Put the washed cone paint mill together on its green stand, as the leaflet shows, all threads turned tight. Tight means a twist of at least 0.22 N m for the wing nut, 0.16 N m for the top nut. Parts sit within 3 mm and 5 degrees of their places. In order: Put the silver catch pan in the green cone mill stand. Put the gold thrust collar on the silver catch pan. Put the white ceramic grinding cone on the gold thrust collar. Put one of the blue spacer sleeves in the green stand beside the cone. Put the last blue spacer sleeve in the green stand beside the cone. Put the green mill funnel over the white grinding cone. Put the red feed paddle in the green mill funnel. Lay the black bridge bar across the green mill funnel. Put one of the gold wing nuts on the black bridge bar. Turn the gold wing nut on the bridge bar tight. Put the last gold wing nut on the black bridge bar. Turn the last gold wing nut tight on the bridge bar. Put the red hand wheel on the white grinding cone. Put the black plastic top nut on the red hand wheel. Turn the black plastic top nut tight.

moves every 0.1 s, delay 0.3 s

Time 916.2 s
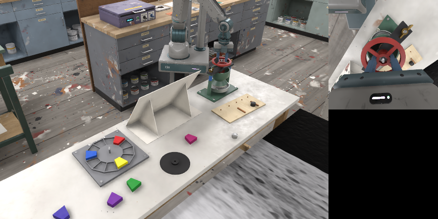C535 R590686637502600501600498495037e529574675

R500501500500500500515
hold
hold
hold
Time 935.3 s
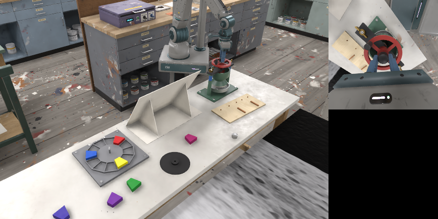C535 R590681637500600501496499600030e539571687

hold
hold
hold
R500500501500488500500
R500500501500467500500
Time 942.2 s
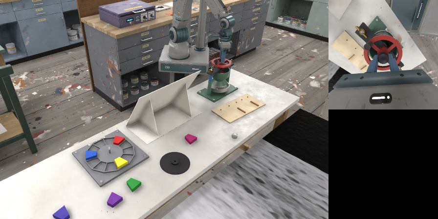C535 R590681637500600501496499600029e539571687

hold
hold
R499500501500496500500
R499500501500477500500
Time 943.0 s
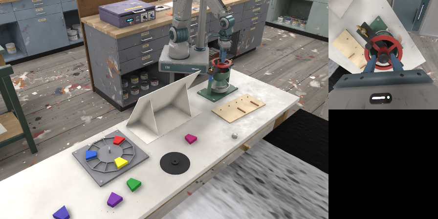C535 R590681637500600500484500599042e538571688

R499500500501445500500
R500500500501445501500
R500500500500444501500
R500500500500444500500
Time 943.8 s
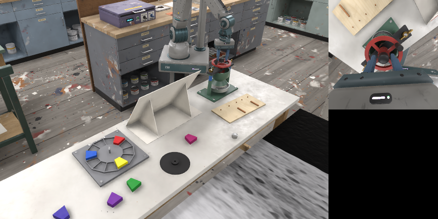C535 R590681637500600500402500482042e537571686

R499500500500445500500
R499500500500444501500e494501494
R500500500501444501500
R500500500501444501500
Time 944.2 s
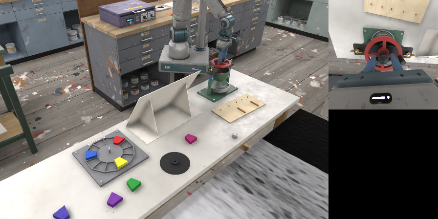C535 R590681637500600500445500417042e536571685

R500500500501444500500
R500501500500445500500
R499501500500445500500
R500500500500444501500
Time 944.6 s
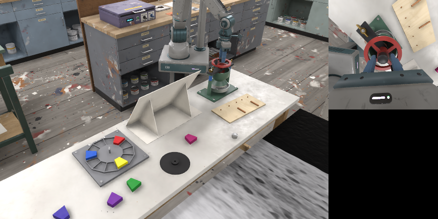C535 R590681637500600500522500402042e534572683

R500500500501444501500
R500500500501444501500
R499500500501444500500
R500500500500445500500
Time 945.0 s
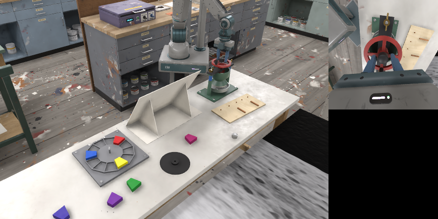C535 R590681637500600500586500448042e531572680

R500500500500448500500e488505485
R500501500501467500500
R499500500500487500500
R500500500
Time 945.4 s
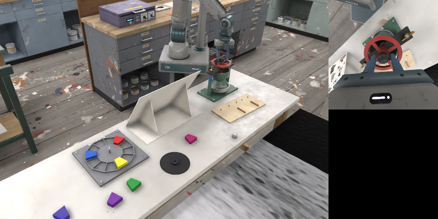C535 R590681637500600500597500526042e528573677

R501500501500500500460
R500500500500501500460
R499500499500501500463
R500499500
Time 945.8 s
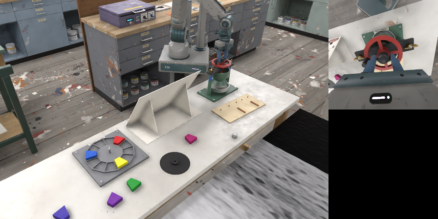C535 R590681637500600500584500554042e525574674

R500499500500504500500
R500499500500522500500
R500499500500542500500
R500499500499553500500
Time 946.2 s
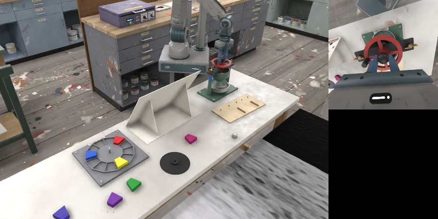C535 R590681637500600500585500553029e525574673

R500499500499555499500
R501499500499555499500
R501499500499554499500
R501499500499555499500
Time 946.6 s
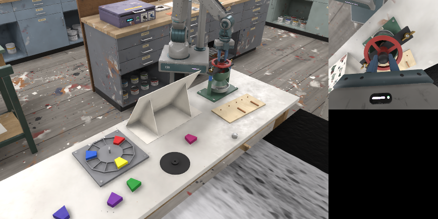C535 R590681637500600500600500506029e529573677

R501499500499555499500
R501499500499555499500
R501498500498555499500
R501498499498555499500
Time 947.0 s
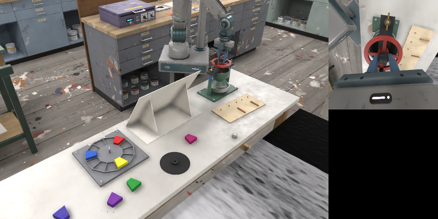C535 R590681637499600500581501441029e532572680

R502498499498555499500
R502498499498555499500
R502498499498555499500
R502498499498555499500
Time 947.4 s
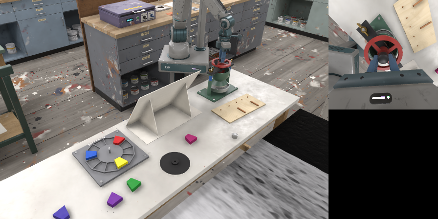C535 R590681637500600501504501400029e534572683

R501498499498555500500
R501498499498555500500
R501498499498555500500
R501498499499555500500
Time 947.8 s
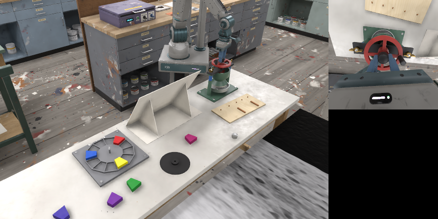C535 R590681637500600501432501427029e536571684

R501498499499555500500
R501498499499555500500
R501498499499555500500
R501498499499555500500
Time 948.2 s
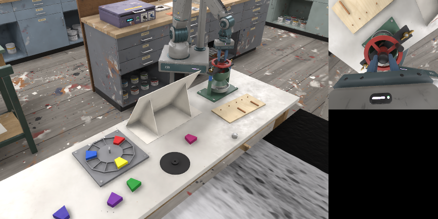C535 R590681637500600501400500498029e537571686

R500498499499555499500
R500498499499555499500
R500498499499551500500
R500498499499533500500
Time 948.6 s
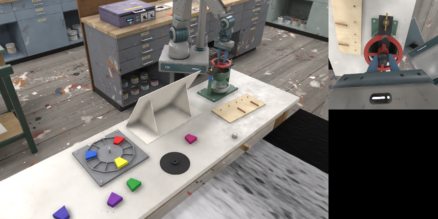C535 R590682637500600501428499570029e538571687

R500498499499513500500
hold
hold
R500498499499500500513
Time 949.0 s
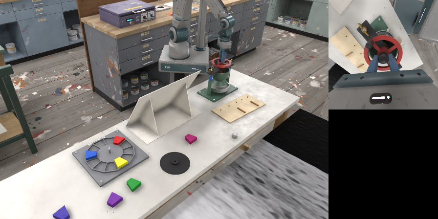C535 R590682637500600501487499599029e539571687

hold
hold
hold
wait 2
R499499501499496500500
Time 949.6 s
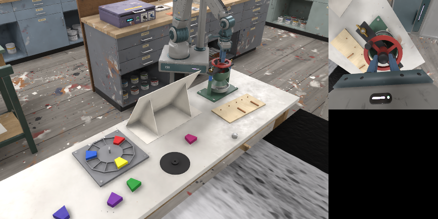C535 R590682637500600501490499599029e539571687

R500500501500478500500
R500500500500458500500
R500500500500448501500
R499500500500446501500
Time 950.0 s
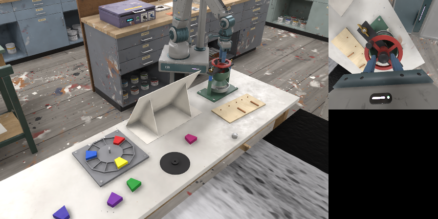C535 R590681637500600500485500599042e539571688

R499500500501445501500
R499500500501445500500
R500500500501446500500
R500500500500446500500
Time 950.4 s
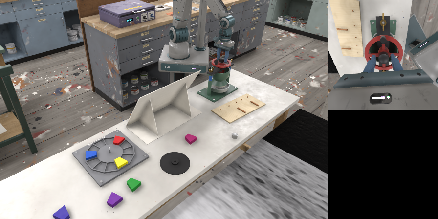C535 R590681637500600500422500563042e538571687

R500500500500446501500
R500500500500446501500
R500500500501446501500
R500500500501445501500
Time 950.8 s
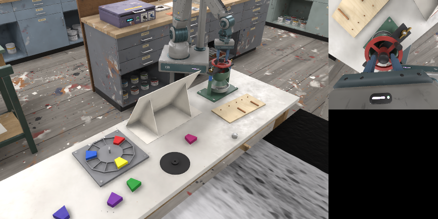C535 R590681637500600500401500489042e537571686

R500500500500445500500
R500500500500446500500
R499500500500446501500
R500500500501446501500
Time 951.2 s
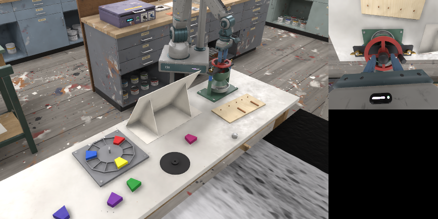C535 R590681637500600500438500422042e536571685

R500500500501446501500e493502493
R500500500500446500500
R499500500500446500500
R500500500501445501500
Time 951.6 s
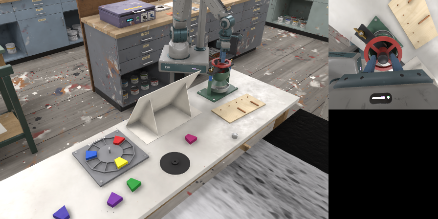C535 R590681637500600500511500401042e535571684

R500501500501445501500
R500501500501446500500
R499500501500446500500
R500500500500449500500
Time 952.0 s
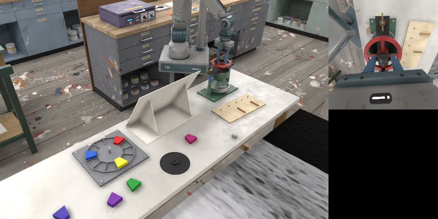C535 R590681637500600500578500438042e532572681

R500500499500467501500
hold
R500500501500498500500
R500500501500500499460
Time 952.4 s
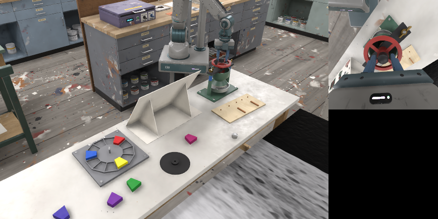C535 R590681637500600500600500506042e529573678

R499500500500501500460
R499500500500501500460
hold
R500500500500503500500
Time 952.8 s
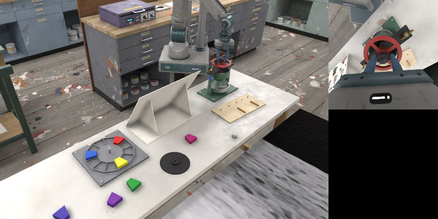C535 R590681637500600500599500511030e529573678

R500500500500522500500
R500500500500542500500
R501500500500552500500
R501499500499554499500
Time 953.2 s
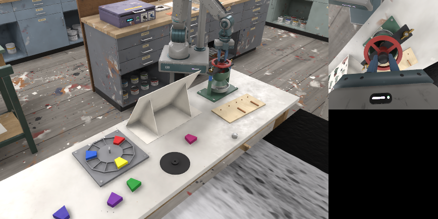C535 R590681637500600500600500506029e529573678

R501499500499554499500
R501499500499554499500
R501499500499554499500
R501499500498555499500
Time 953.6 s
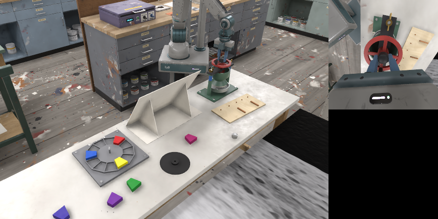C535 R590681637500600500578501437029e532572681

R501499499498555499500
R501499499498554499500
R501499499498554499500
R501499499498555499500
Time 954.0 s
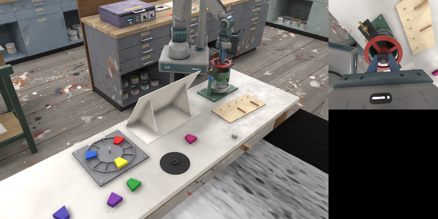C535 R590681637499600501510501401029e534572683

R501499499498555500500
R501499499498554500500
R501499499498554500500
R501499499498554500500
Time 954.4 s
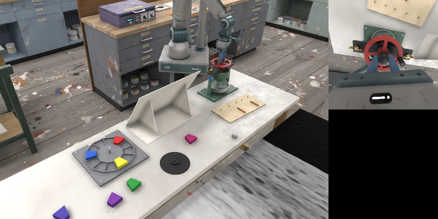C535 R590681637500600501437501423029e536572684

R501499499499554500500
R501499499499555500500
R501499499499555500500
R501498499499554500500
